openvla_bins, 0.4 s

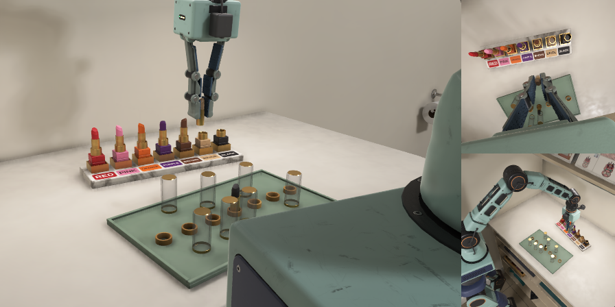R -53 -85 796, -9 92 39, 79 -17 58, 14. Camera 328, 4 -94 -34

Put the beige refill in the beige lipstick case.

127 118 194 128 128 128 22
